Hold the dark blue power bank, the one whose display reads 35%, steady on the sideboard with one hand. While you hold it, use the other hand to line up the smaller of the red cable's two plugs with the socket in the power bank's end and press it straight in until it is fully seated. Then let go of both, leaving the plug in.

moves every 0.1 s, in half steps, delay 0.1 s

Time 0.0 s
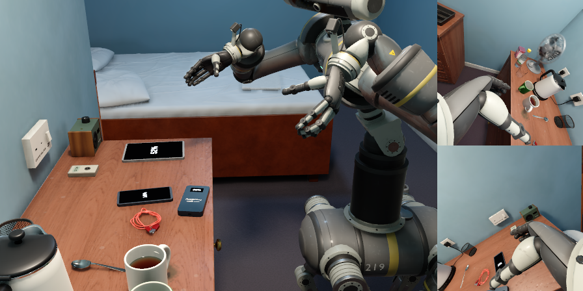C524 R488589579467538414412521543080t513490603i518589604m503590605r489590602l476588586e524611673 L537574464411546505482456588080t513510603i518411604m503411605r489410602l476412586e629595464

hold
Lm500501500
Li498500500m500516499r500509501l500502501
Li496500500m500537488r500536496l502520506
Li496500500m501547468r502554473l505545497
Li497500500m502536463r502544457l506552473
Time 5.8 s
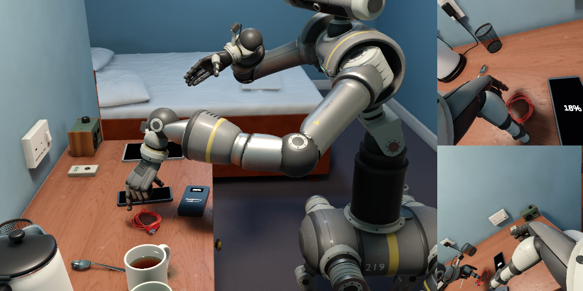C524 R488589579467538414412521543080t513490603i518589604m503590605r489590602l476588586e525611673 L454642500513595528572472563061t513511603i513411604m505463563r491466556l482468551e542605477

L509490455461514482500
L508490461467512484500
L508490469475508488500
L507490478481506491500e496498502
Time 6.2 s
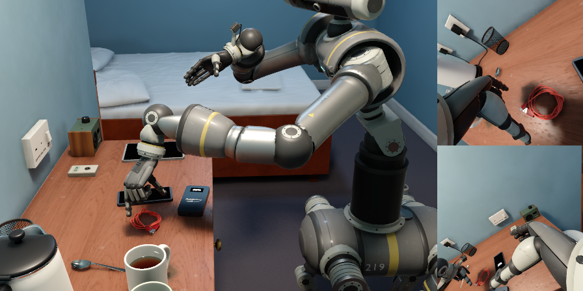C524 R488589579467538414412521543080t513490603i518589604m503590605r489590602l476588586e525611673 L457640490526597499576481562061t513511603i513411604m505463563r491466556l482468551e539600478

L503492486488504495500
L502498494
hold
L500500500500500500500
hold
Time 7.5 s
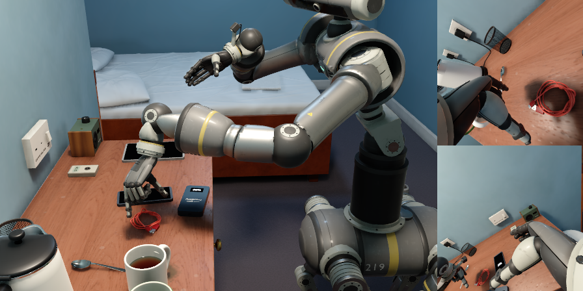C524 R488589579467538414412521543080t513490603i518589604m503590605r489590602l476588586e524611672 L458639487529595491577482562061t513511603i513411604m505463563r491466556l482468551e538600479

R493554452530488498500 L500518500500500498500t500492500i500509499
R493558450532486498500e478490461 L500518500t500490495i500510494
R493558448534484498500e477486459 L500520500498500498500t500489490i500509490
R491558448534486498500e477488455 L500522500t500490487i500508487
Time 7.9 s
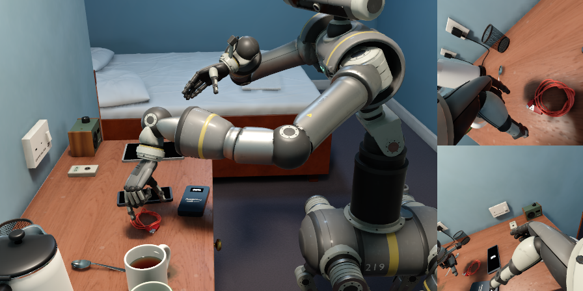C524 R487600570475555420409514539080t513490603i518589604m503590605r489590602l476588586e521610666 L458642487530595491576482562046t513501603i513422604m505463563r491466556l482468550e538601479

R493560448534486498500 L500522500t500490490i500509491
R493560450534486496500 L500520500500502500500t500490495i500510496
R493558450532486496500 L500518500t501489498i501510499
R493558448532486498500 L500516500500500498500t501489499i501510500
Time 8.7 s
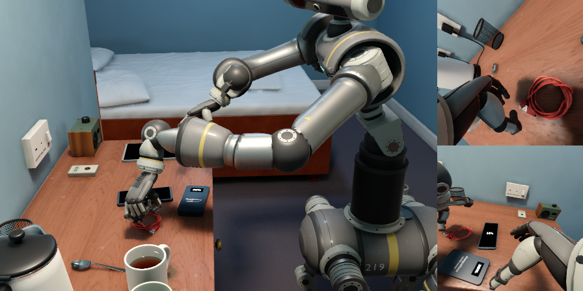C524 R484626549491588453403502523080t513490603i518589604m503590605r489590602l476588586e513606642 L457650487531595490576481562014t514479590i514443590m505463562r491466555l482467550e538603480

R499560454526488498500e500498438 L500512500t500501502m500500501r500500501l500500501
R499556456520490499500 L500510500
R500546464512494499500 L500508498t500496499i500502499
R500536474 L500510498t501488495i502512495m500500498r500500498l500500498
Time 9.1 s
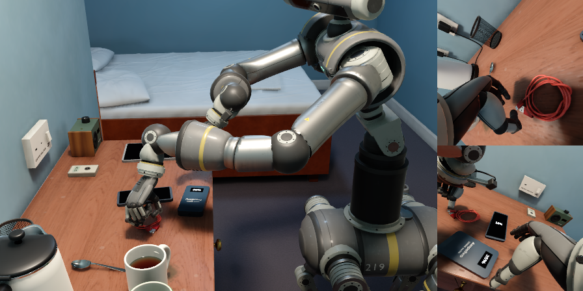C524 R484638541496595470401500514080t513490603i518589604m503590605r489590602l476588586e513606629 L457652487531595490577481562013t514480591i514444591m505463562r492466555l482467550e538604481

R501520486 Lt500499499i500500501m500500501r501500500l500501500
L500502502t500501501i499497502m500500501r500500501l500500501
Lt500505502m500500501r500500501l500500501
R500500500
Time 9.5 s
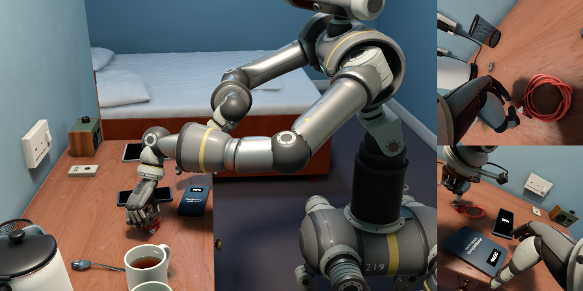C524 R484644536496596473401500513080t513490603i518589604m503590605r489590602l476588586e514608625 L457654487531595490576481562007t514474589i515447591m505463562r492466555l482468550e538605481

Li500499500
L500500500
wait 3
L498510502
L498520506
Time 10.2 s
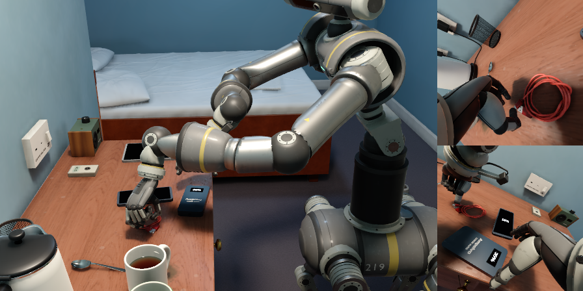C524 R484644536496596473401500513080t513490603i518589604m503590605r489590602l476588586e514608625 L457654487531595490576481562010t514477590i514444592m505463562r492466556l482467550e538605481

L498524506
L498520502
L500514500
L500510500
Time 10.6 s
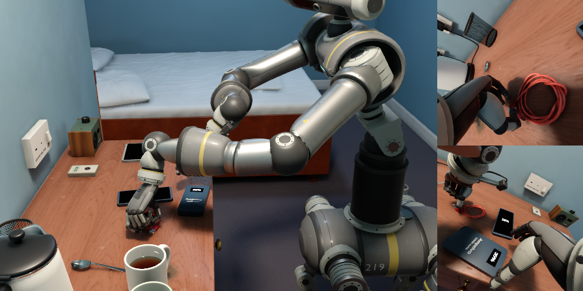C524 R484644536496596473401500513080t513490603i518589604m503590605r489590602l476588586e514608625 L457658488531595490576481562010t514477590i514444592m505463562r492466556l482467550e537606482

L500506500
hold
hold
Lt500497501i500504500
Lt500495501i500505500
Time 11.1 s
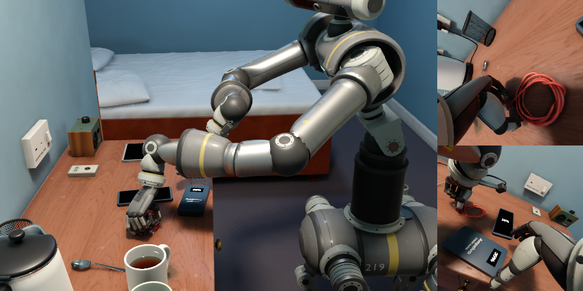C524 R484644536496596473401500513080t513490603i518589604m503590605r489590602l476588586e514608625 L457659488531595490576482562010t514477590i514444592m505463562r492466556l482467550e537607483

Li501505500
Li501506500
Li501506500
Li500506499
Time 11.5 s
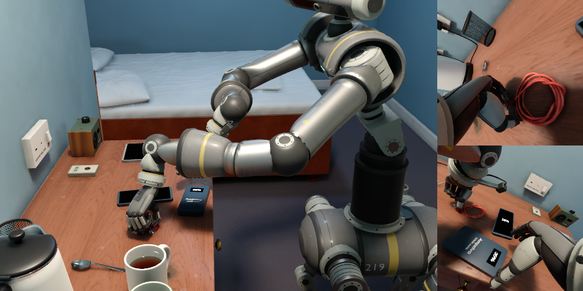C524 R484644536496596473401500513080t513490603i518589604m503590605r489590602l476588586e514608625 L457659488531595490577481562003t514472590i515449592m505464562r492466556l482467550e537607483

Lt500502499i500502498
Lt501499499i501503497m500500498r500500498l501500498
Lm500500497
Lt501496499i501504498r500500497
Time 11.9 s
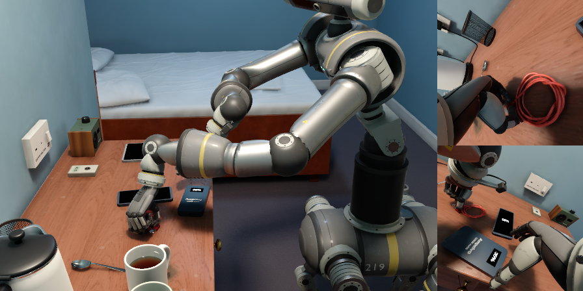C524 R484644536497596473401500513080t513490603i518589604m503590605r489590602l476588586e514608625 L457659488531595490576481562002t514473590i515452591m505464562r492466555l482467550e537607483

Li500504499m500500497l500500498
Lm500500497r500500498
Lr500500498l500500498
L500500500t501490495i502510494m500500498r500500498
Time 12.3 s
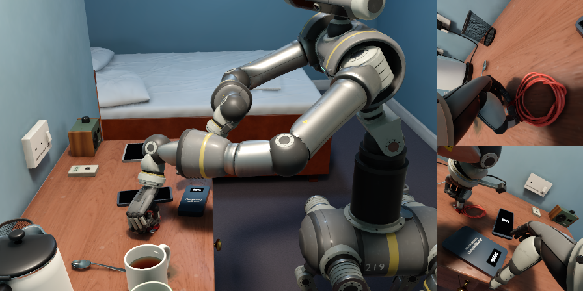C524 R484644536496596473401500513080t513490603i518589604m503590605r489590602l476588586e514608625 L457659488531595490576481562002t514472590i515453592m505463558r492466552l482467547e538607482

L500496500t503481489i504518487r500499498l500499498
L500492500t504474482i506524479m500500498
L500486500t504474481m500500498r500499498l500499498
L500482500t504473480i506525477
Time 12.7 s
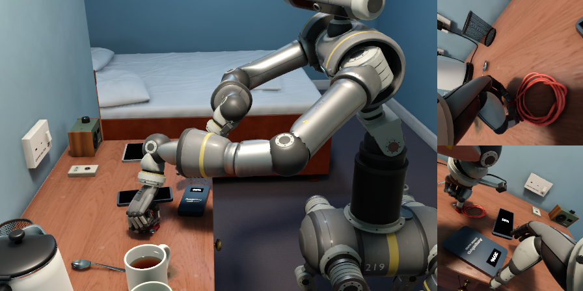C524 R484644536496596473401500513080t513490603i518589604m503590605r489590602l476588586e514608625 L457659488531595490576481562001t514472590i516453592m505463556r492466550l482466545e538607482

L500478500t505473480m500499498r500499498
L500476500l500499499
L500476500
L498482500
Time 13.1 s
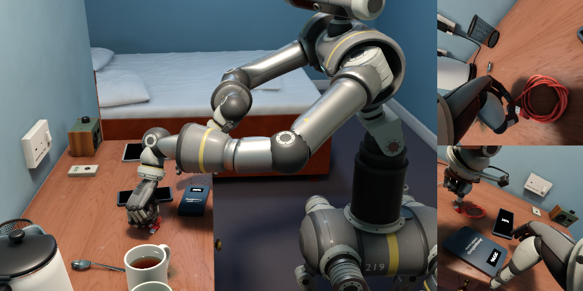C524 R484644536496596473401500513080t513490603i518589604m503590605r489590602l476588586e514608625 L457654488531595490576481562001t514471590i516452593m505463553r492465548l482466544e537605481

L498490500i506526475r499499499
L500496500
hold
hold
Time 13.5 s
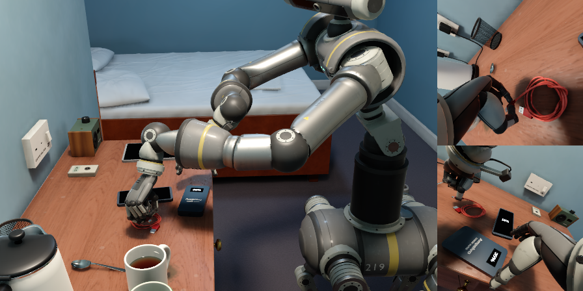C524 R484644536496596473401500513080t513490603i518589604m503590605r489590602l476588586e514608625 L457652488531595490577481562001t514471590i516452593m505462553r491464547l482465543e537604481

hold
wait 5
L506500500496486500500
L510498499494470498500
L512498499494462498500
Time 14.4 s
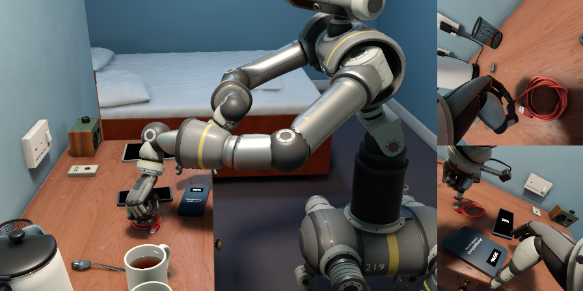C524 R484644536496596473401500513080t513490603i518589604m503590605r489590602l476588586e514608625 L457651488531595490576482563001t514471590i516452593m505462553r491464547l482465543e537604481

L512500499494462498500e485492511
L514500499494462498500e482480507
L512498499494462498500e482474507
L512498499492462499500e483478511
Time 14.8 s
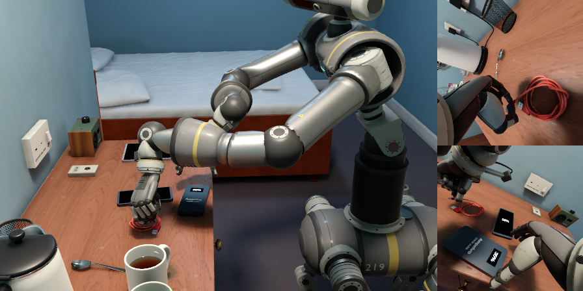C524 R484644536497596473401500513080t513490603i518589604m503590605r489590602l476588586e514608625 L460651488534594495553485583001t514471590i516452593m505462553r491464547l482465543e534602484

L514500497492462499500e483482513
L514500497494462498500e485486513
L512500499494462498500e487486515
L512500501494462500500e485486515
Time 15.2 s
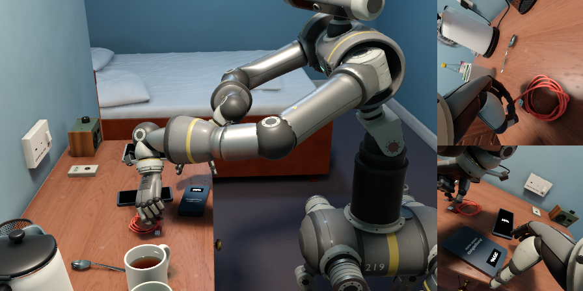C524 R484644536496596473401500513080t513490603i518589604m503590605r489590602l476588586e514608625 L463651488536593500527489596001t514471590i516452593m505462553r491464547l482465543e530598486

L514500499494462498500e485486513
L514500499494462498500e485488515
L512502501494462498500e487490515
L512500501494462498500e487486515
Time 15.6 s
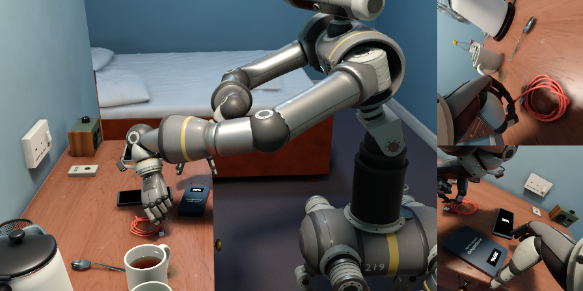C524 R484644536496596473401500513080t513490603i518589604m503590605r489590602l476588586e514608625 L466651488536593506499494600001t514471590i516452593m505462553r491464547l482465543e527595489

L514502499494464498500e487484515
R498500496 L514500499492464499500e487482515
R500502492 L514502501494462498500e487484515
R499502488 L512502503494462498500e487486515
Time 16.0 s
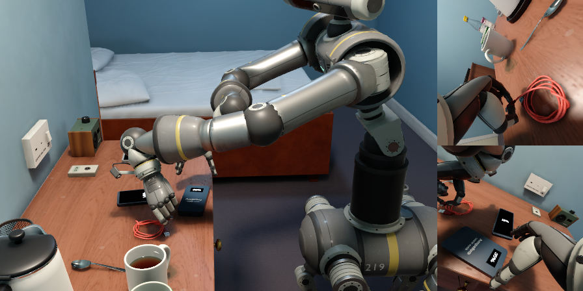C524 R484644536496596473401500513080t513490603i518589604m503590605r489590602l476588586e514608625 L469651488534593511476498597001t514471590i516452593m505462553r491464547l482465543e524592492

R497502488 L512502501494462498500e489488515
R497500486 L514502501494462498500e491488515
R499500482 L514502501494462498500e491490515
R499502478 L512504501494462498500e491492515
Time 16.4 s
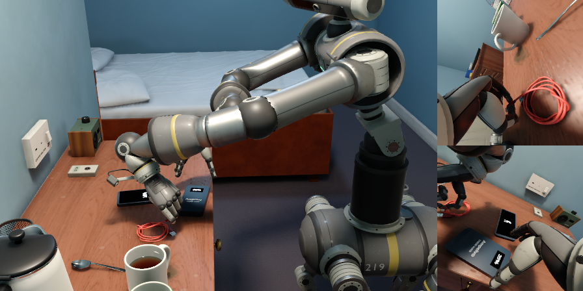C524 R484645533496596473401500513080t513490603i518589604m503590605r489590602l476588586e514608622 L472652489531594516446503584001t514471590i516452593m505462553r491464547l482465543e521589496

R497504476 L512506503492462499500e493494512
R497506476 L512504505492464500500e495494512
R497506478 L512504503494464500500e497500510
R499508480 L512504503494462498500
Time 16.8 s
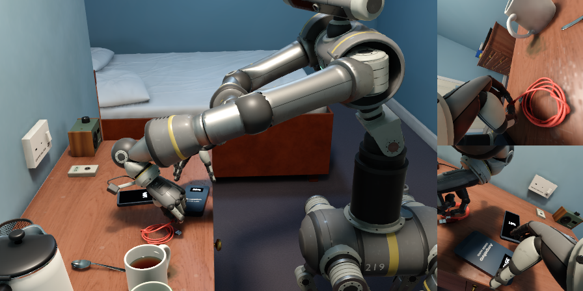C524 R483645529497596473401500513080t513490603i518589604m503590605r489590602l476588586e515608617 L474653489526595519425508566001t514471590i516452593m505462553r491464547l482465543e520588498

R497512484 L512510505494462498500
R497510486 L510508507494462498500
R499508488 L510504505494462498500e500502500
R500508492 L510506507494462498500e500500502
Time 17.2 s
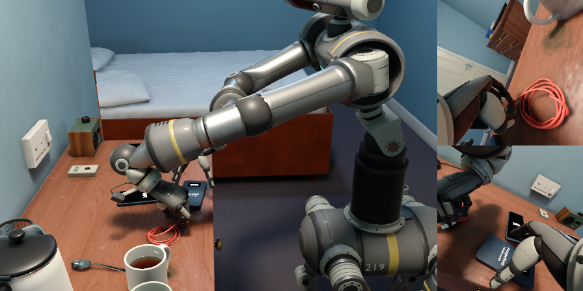C524 R483647525497596473401500513080t513490603i518589604m503590605r489590602l476588586e516608613 L476654490521595521410511542001t514471590i516452593m505462553r491464547l482465543e520590499

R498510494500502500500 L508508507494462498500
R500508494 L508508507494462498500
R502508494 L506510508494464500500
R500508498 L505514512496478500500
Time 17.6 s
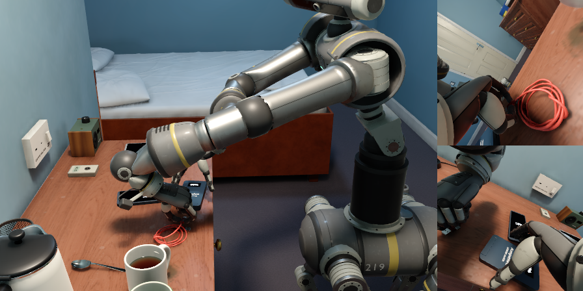C524 R482649523496596473401500514080t513490603i518589604m503590605r489590602l476588586e517609612 L478655492517596522403513518001t514471590i516452593m505462553r491464547l482465543e520591499

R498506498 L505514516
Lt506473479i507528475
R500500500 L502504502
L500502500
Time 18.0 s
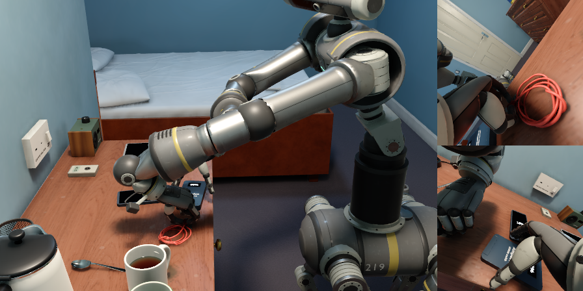C524 R482650523496596473401500514080t513490603i518589604m503590605r489590602l476588586e517609611 L479658494514597522401513505001t514471590i516452593m505462553r491464547l482465543e521592497

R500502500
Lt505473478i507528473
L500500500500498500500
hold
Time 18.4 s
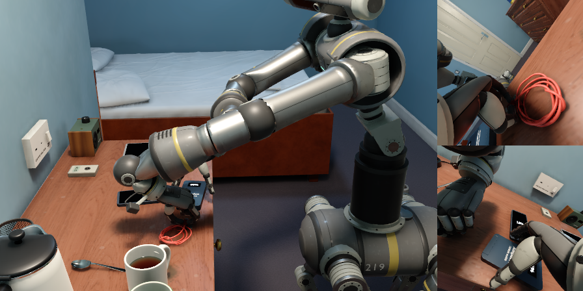C524 R483651523496596473401500514080t513490603i518589604m503590605r489590602l476588586e517609611 L479658495514597522401513505001t514470591i515452593m505462553r491464547l482465543e521592497

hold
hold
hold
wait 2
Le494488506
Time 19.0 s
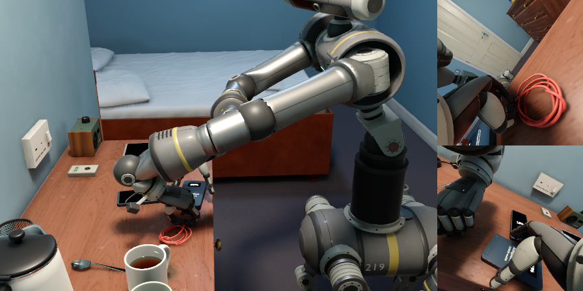C524 R483651523496596473401500514080t513490603i518589604m503590605r489590602l476588586e517609611 L479658495514597522401513504000t513470590i515452593m505462553r491464547l482465543e521592497

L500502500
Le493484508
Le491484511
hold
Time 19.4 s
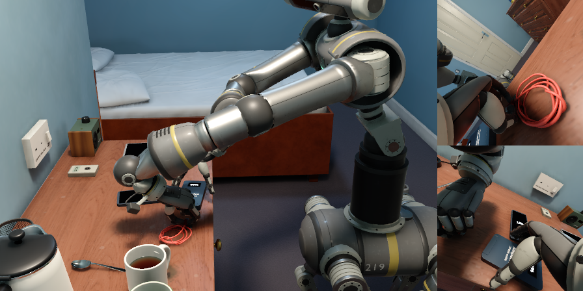C524 R483651523496596473401500514080t513490603i518589604m503590605r489590602l476588586e517609611 L479658494514597522401513504000t513470590i515452593m505462553r491464547l482465543e520590498

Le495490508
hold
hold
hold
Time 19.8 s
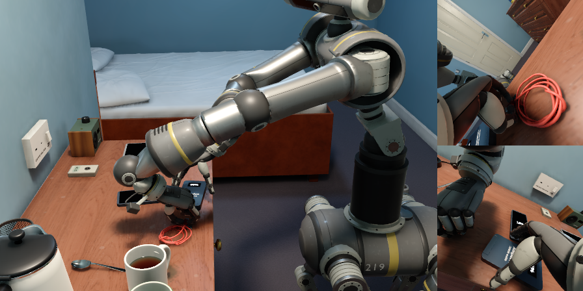C524 R483650523496596473401500514080t513490603i518589604m503590605r489590602l476588586e517609611 L479658495514597522401513504000t513470590i515451593m505462553r491464547l482465543e519587500

R499500512502498500500t500501500i500499500m500499500r500499500l500499500 L498502506
R498500524504498500500t500504501i500496501m500495500r500496500l500497502 L499502514
R494502536506498500500t500504501i500495501r500495500e488492527 L497502522
R494504538508498498500t500505501i500495501m500495500r500495500 L495502522
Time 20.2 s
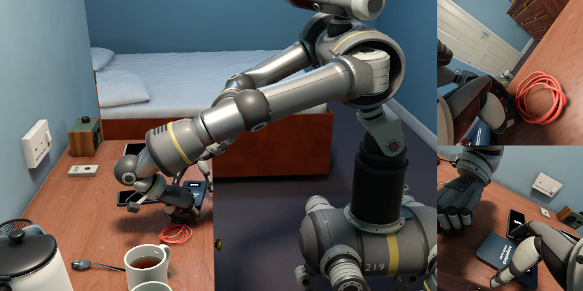C524 R482651526497597474401500513080t513492604i518586605m503587605r490587602l476586587e517609613 L479659496514597522401513504000t513470590i515451593m505462553r491464547l482465543e519587500

R496510536t500507501m500499500l500497501 L495502520e500506502
R498516528t500518502i500492501m500497500 L497502518
R499520514t500502500i500499500m500499500 L499502514500498500500
R498520506t500496499i500502499m500499500 L499502514
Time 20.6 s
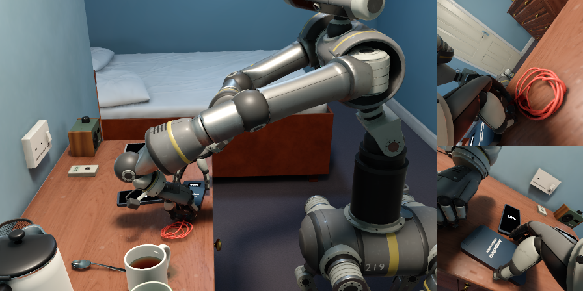C524 R481653533498597477401500512065t513504606i518579606m503583605r490584602l476583588e515609619 L478659501514597522401513504000t513470590i515451593m505462553r491464547l482465543e518588501

R500518500t500491498i500504499 L499502510
R500514500 L499502508
R500508498t500498500
L500500502
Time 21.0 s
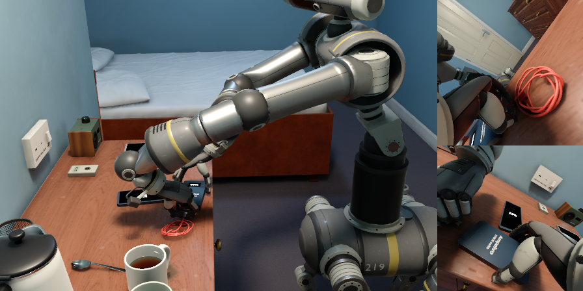C524 R481656533498597477401500512074t513496604i518583605m503583605r490584602l476583588e516611620 L478659503513597522401513503000t513470590i515451593m505462553r491464547l482465543e518587501

hold
hold
Rt500502500i500497500m500498500r500498500l501488504 L500502502t506474480i507528474
Rt500505500i500494500m500495500r500495500l501485504 L500502504t506476482i507527476
L500502506t505476483i506526478
